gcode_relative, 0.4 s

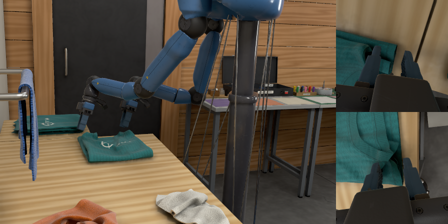R 460 -23 865, 9 46 -89, 64 -70 -30, 36. L 629 111 865, 14 36 -92, 62 -76 -21, 36. Base. Camera -263 1711 1384, 27 -94 -23, -96 -28 4

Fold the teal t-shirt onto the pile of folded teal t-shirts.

T1 G91 G1 X-5.8 Y7.4 Z27.2 A-10.0 B-8.8 C0.9 S36.2
T2 G91 G1 X-5.4 Y6.9 Z26.7 A-7.2 B-5.8 C0.4 S35.8
